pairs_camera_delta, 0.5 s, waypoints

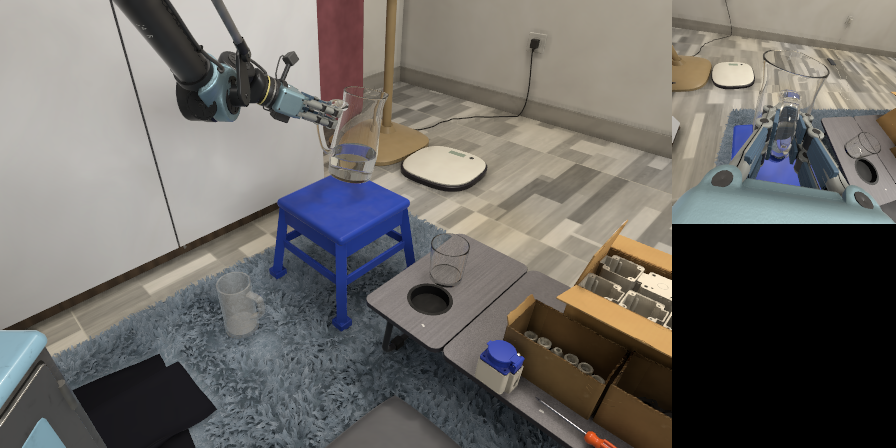R -9 -250 1061, 80 17 57, 42 51 -75, 14. Camera 893, -2 -82 -57

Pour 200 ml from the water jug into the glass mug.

position x=-44 y=-3 z=-33 rotation rx=+0.3 ry=+0.7 rz=-0.9 grip=-14
